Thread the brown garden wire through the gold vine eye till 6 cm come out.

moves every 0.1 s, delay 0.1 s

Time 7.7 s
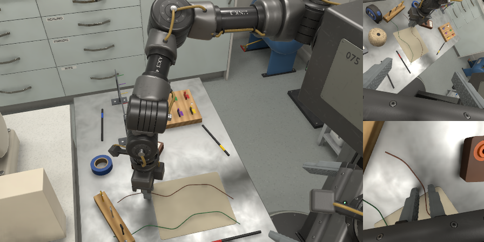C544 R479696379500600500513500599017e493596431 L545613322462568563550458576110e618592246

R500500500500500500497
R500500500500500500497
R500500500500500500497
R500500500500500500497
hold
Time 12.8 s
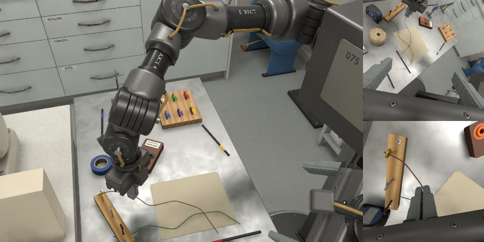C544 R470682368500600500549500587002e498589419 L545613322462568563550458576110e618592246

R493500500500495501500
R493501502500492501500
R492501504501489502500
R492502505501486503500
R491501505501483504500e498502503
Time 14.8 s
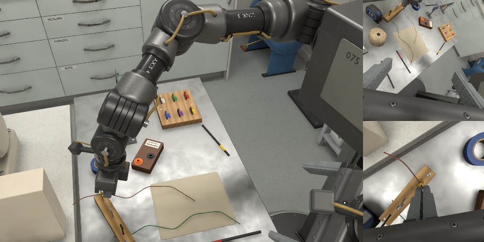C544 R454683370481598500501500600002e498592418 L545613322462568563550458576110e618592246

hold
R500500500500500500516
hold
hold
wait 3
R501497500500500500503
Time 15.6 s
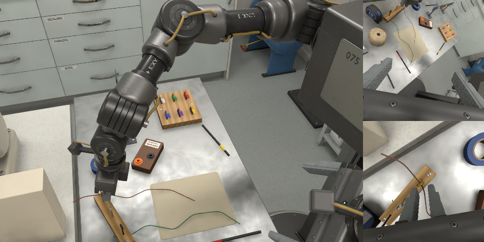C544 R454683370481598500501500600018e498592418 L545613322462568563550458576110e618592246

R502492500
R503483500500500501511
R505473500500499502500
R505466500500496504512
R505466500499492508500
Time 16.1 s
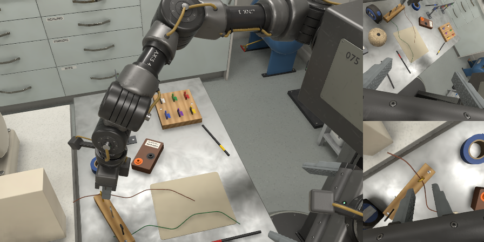C544 R455675370479598500499500600038e498584421 L545613322462568563550458576110e618592246

R505470499498490511510
R504473499498489513500
R503476499499489513508
R503477499499489512500e504479514
R502481499499491510504
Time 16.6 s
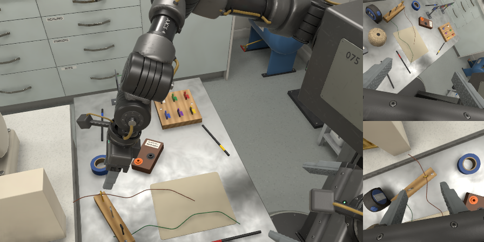C544 R457661369461592492483501598062e498575429 L545613322462568563550458576110e618592246

R502486498499493508500
R501492499499496504500
hold
R499500501500500500500
hold
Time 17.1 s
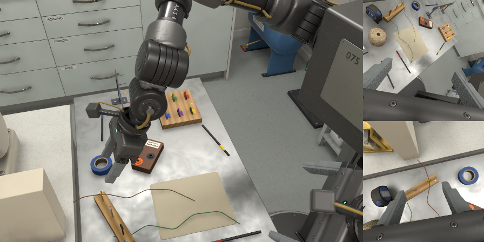C544 R458655369452587486472500596066e499569433 L545613322462568563550458576110e618592246

hold
hold
hold
hold
hold
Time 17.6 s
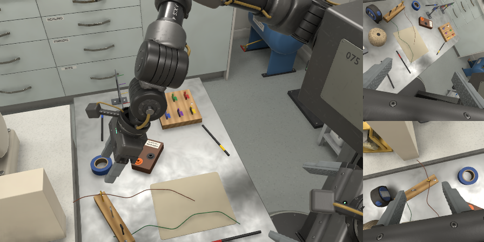C544 R458655369452587486472500596066e499569433 L545613322462568563550458576110e618592246

hold
hold
hold
hold
hold
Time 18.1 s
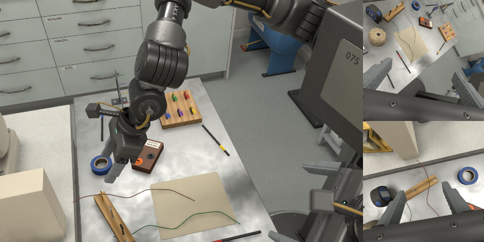C544 R458655369452587486472500596066e499569433 L545613322462568563550458576110e618592246

done
